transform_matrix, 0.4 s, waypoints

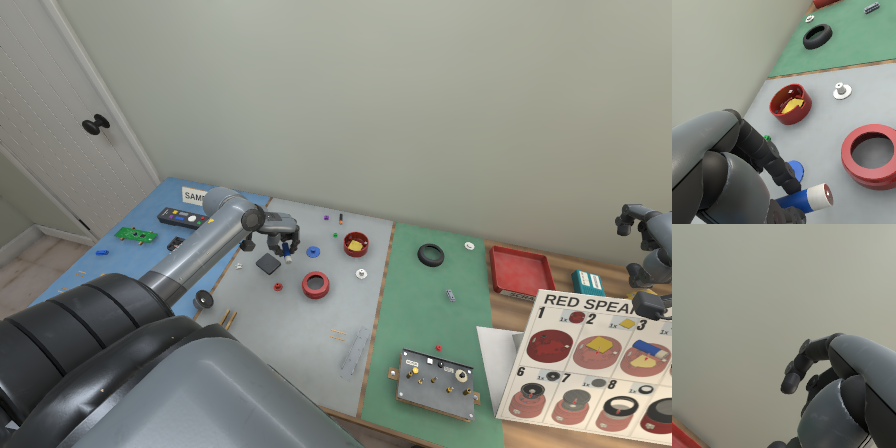R 591 -180 1164, 49 0 -87, 82 34 46, 26, tips 17 17 108, 27 75 109, 6 44 74, -13 40 67. L 406 408 919, -2 -3 -100, -93 37 1, 4, tips 16 -29 123, 24 -55 125, 6 -44 65, -13 -42 59. Base. Camera 114 45 1516, 55 38 -74, 57 -82 0
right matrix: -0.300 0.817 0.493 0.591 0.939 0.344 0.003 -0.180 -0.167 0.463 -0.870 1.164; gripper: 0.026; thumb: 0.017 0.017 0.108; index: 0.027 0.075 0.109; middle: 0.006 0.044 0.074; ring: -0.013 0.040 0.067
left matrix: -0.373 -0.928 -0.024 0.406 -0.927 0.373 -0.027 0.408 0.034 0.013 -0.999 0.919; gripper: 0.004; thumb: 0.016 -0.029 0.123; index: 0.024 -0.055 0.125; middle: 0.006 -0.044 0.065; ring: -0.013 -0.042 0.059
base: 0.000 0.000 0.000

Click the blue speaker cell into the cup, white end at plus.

right matrix: -0.301 0.817 0.492 0.591 0.939 0.344 0.004 -0.180 -0.166 0.463 -0.871 1.164; index: 0.026 0.075 0.109; middle: 0.006 0.044 0.075; ring: -0.013 0.040 0.066
left matrix: 0.001 -1.000 -0.015 0.499 -1.000 -0.001 -0.019 0.350 0.019 0.015 -1.000 0.920; gripper: 0.000; thumb: 0.020 -0.043 0.119; index: 0.023 -0.042 0.119
